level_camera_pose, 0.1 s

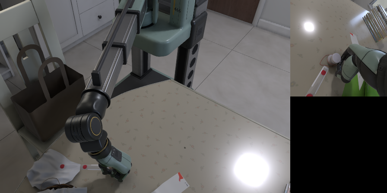R -92 750 385, -25 96 -13, 97 25 -2, 0, tips 17 40 106, 19 50 108, 7 44 64, -10 43 57. Camera 759, 1 72 70, 100 -1 0
R477687346475596487597525498000t500500500i500500500m500500500r500500500

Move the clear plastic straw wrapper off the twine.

R481687345478595477591529531000t501504498i501495497
